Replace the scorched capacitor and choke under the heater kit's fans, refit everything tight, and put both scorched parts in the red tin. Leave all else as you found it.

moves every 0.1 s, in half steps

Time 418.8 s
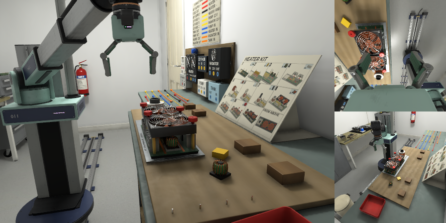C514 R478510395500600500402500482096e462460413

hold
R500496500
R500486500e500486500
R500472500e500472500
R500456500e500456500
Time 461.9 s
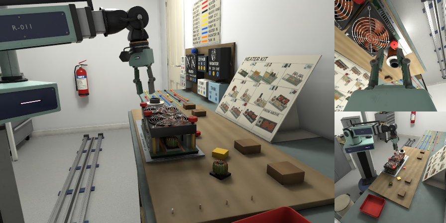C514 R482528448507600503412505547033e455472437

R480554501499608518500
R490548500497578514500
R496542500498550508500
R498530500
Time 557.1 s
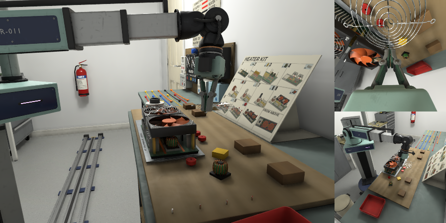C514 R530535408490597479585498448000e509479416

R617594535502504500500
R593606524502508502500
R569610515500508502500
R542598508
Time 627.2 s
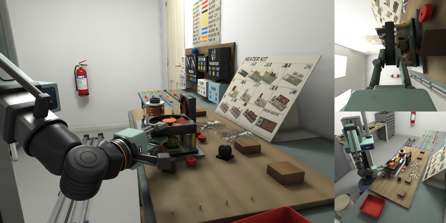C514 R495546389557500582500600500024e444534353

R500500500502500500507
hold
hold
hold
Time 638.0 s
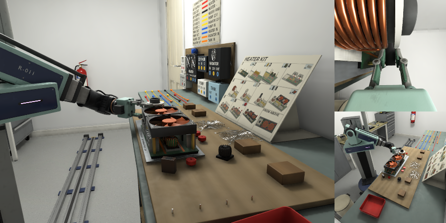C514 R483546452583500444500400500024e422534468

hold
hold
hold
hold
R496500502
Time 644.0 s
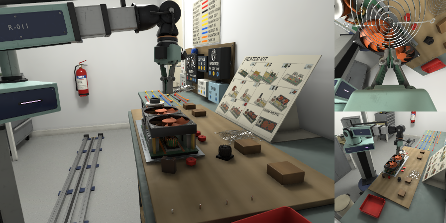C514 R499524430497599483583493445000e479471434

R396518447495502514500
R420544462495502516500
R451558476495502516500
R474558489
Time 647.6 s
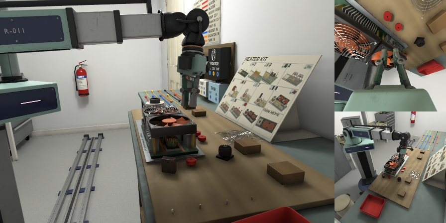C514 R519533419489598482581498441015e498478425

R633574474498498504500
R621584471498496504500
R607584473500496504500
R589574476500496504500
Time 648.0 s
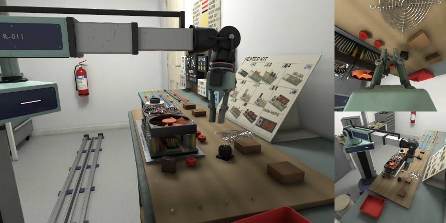C514 R539546415487597481582500442015e519488423

R571558481
R549538486
R528522493
hold
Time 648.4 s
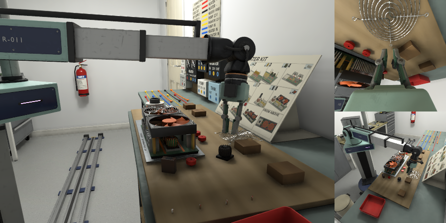C514 R546553413486597481582500443015e529495421

hold
hold
hold
R500512500
R500524500
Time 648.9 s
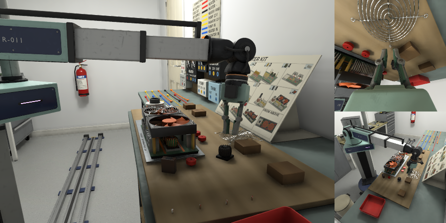C514 R547553413487597481582500443015e530496421

R500536500
R500538500
R500530500
R500520500
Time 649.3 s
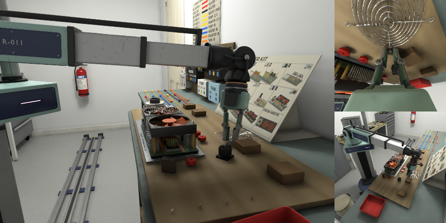C514 R547559413486597481582500443015e530501421

hold
hold
hold
R500500500500500500485
hold
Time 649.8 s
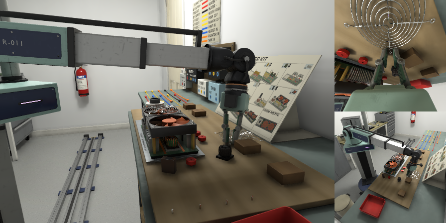C514 R547560413487597481582500443015e530502421

hold
hold
hold
hold
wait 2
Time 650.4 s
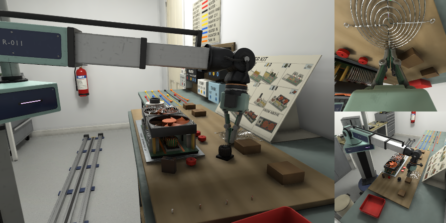C514 R547560413486597481582500443000e530502421

R500486500
R496472500500498500500
R478448501500496498500
R454428500500496494500
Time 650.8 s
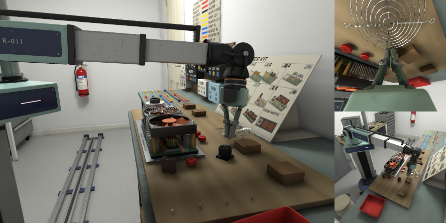C514 R545555413487597481583500444000e529498421

R428412497500496492500
R410400492500496490500
R397400483501498488500
R391400475501498488500
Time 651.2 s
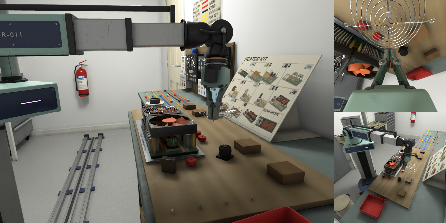C514 R533541412492598481584496446000e513485419

R385406465500500490500
R384414457500500492500
R380428447
R379442439500502498500
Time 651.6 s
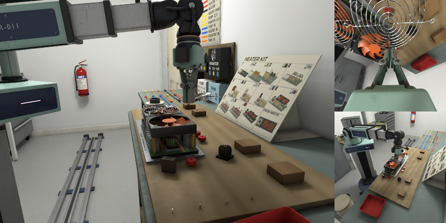C514 R512526404498598481583491446000e491473413

R381468437500504502500
R389496439500506506500
R408530452499504512500
R431554465499502518500
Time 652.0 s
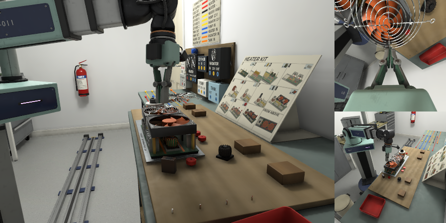C514 R495526394494598481582494444000e475471405

R459562480499500518500
R478558491499500514500
R492540496
hold
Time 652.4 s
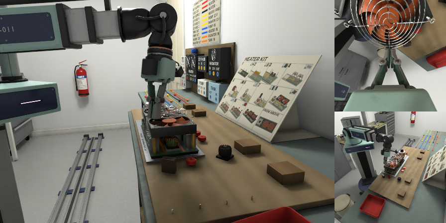C514 R491534393487597481583500444000e474479403

R500510500
hold
hold
R500500500
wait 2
R500504500
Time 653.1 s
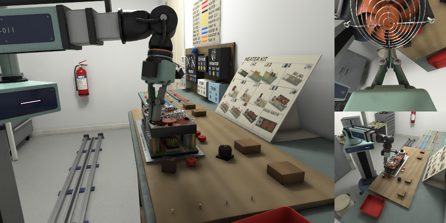C514 R491535393487597481583500444000e474480403

R500510500
R500516500
R500518500
R500514500
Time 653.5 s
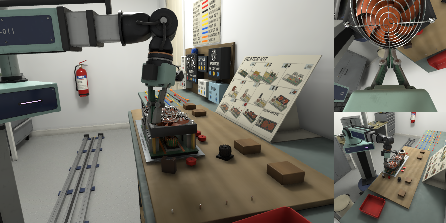C514 R491537393487597481583500444000e474482403

hold
hold
hold
hold
R500500500500500500510
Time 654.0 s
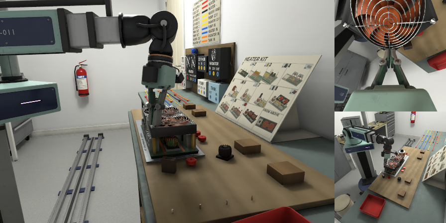C514 R491538393487597481583500444000e474483403

R500500500500500500509
hold
hold
R500494500
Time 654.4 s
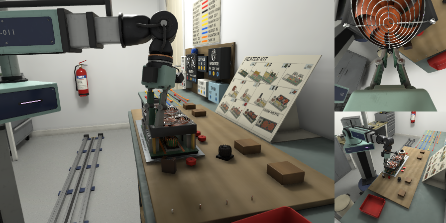C514 R491538393487597481583500444015e474483403

R500480500
R502466510500498498500
R503458528500494494500
R505460560502486492504
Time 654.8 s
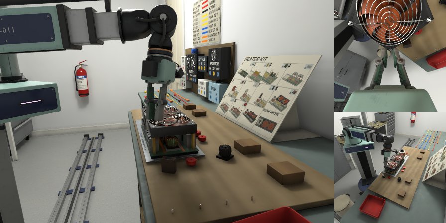C514 R492534394488597481583499445015e474479404

R508470596504476490500
R508478626506466490509
R505486646506462490500
R503490654508460492504
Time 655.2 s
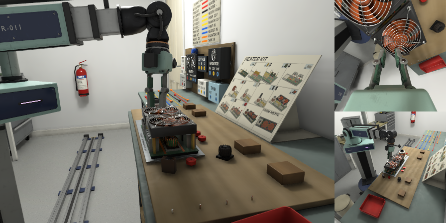C514 R493529412496598482591496458024e470475418

R499490656510458492500
R497488658512458493504
R493486658512458491500
R489484658514458491505
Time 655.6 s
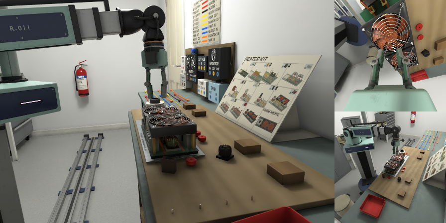C514 R492527437504599487598493480032e467473436

R487482658514458491500
R483482657516458491500
R483486657516460491500
R483498653514460495500
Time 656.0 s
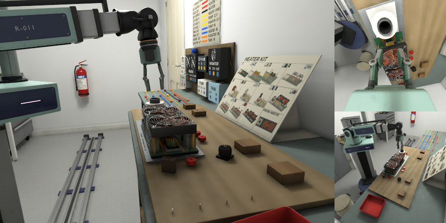C514 R490525459510599495599490499037e462471452

R485518647512464499500
R492548636508468504500
R501582618504474510500
R510604595497480514500
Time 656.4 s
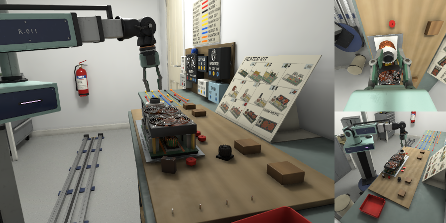C514 R488531484510599503597489520037e462476468

R517612573495486516500
R518602553495492514500
R514582537495494512500
R511558523498496508500
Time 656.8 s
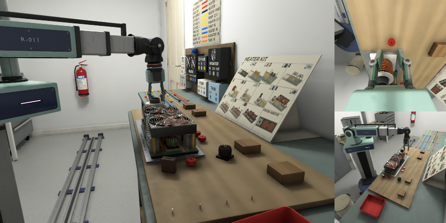C514 R490547494502600501596498526037e469489479

R505532512
R502516504
hold
R500502500
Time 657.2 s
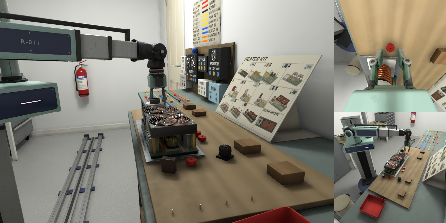C514 R491551496500600500596500527037e471493481

hold
hold
R500512500
R500526500
R500536500
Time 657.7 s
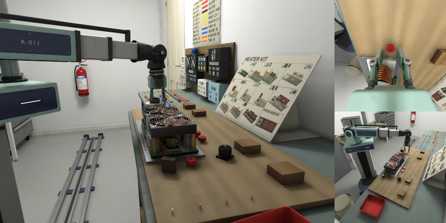C514 R491552496500600500596500527037e471494481

R500540500
R500530500
R500520500
hold
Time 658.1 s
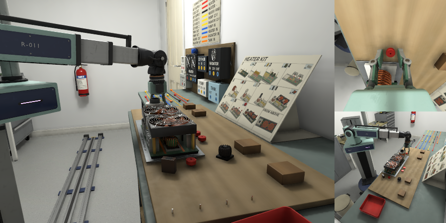C514 R491558496500600500596500527037e471498481

hold
hold
R500500500500500500477
hold
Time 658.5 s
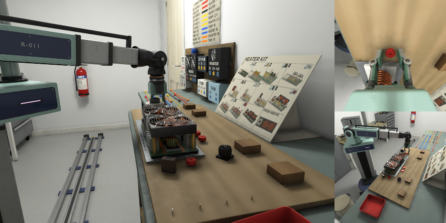C514 R491559496500600500596500527037e471499481

hold
hold
hold
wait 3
R500484500
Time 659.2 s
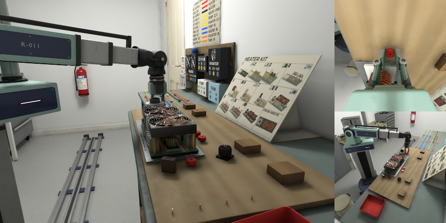C514 R491559496500600500596500527022e471499481

R502466498500496498500
R504434496504480494500
R507406488504460490500
R511384472505432488500
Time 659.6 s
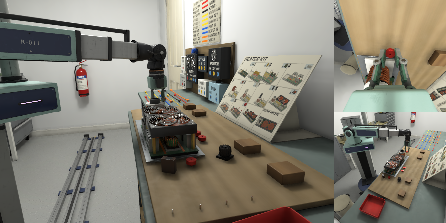C514 R492550495503600502593497536022e470492479

R512376454503410488500
R509380430499398488500
R500390410497396488500
R489406389495402488500
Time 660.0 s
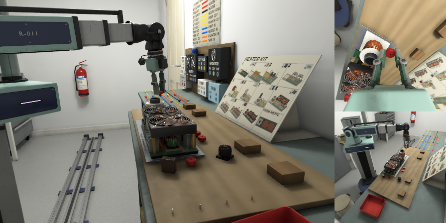C514 R493533488507600505569492572022e468476469

R475422377495412488500
R462442368492422492500
R450462366490428494500
R445492375488434499500
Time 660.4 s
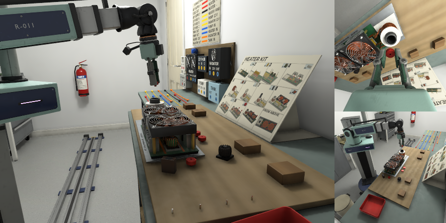C514 R490521468510599506527491596022e461467451

R445520389488438505500
R456548416487446511500
R467566442489454516500
R479568467491468514500
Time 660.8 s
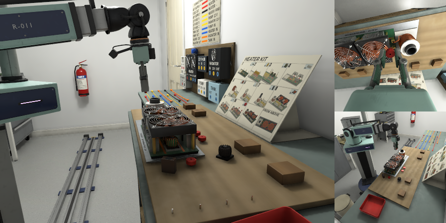C514 R482524451506600503494497600022e456471439

R489560485494480510500
R496540494
R500522498
R500510500500500502500
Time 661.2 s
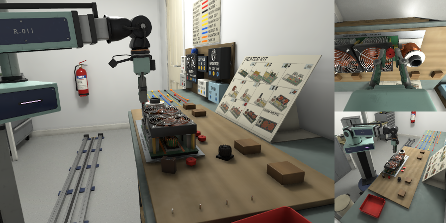C514 R480533449500600500483500598022e456478439

hold
hold
hold
R500508500
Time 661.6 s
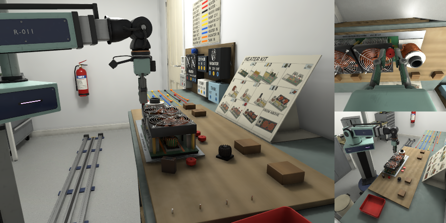C514 R480534449500600500483500599022e457478439

R500514500
R500514500
hold
R500504500
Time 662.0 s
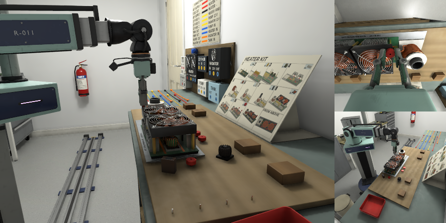C514 R480536449500600500483500599022e457480439

hold
hold
R500500500500548500505
R500500500500598500500
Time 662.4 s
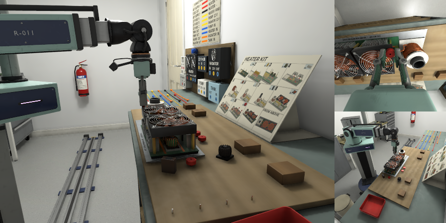C514 R480536448500600500488500599022e457480439

R500500500500638500500
R500500500500654500500
R500500500500660500500
R500500500500662500500
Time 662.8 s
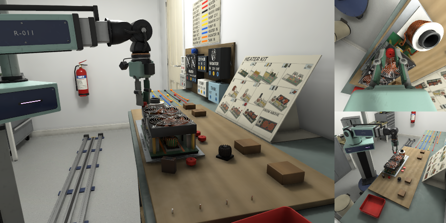C514 R480536448500600500570500571022e457480439

R500500500500662500500
R500500500500662500500
R500500500500664500500
R500500500500664500500
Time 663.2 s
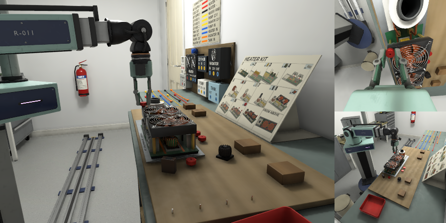C514 R480536448500600500599500489022e457480439

R500500500500664500500
R500500500500662500500
R500500500500662500500
R500500500500662500500
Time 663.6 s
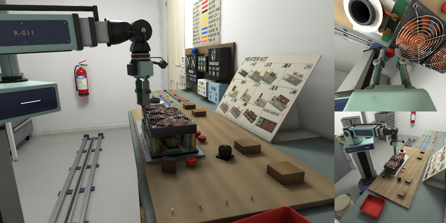C514 R480536448500600500554500416022e457480439

R500500500500664500500
R500500500500664500500
R500500500500664500500
R500500500500664500500
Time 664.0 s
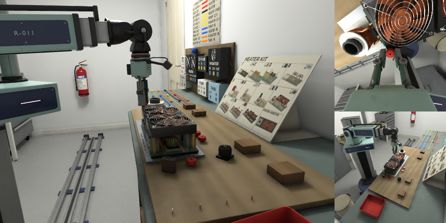C514 R480536448500600500478500402022e457480439

R498500500500662500500
R498500500500662500500
R500500500500662500500
R500500500500664500500
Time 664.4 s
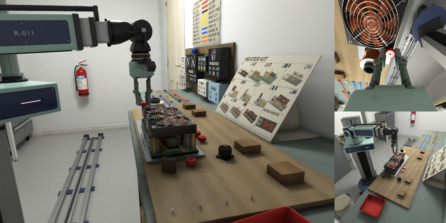C514 R480536448500600500406500466022e457480439

R500500500500664500500
R500500500500664500500
R500500500500664500500
R500500500500654500500
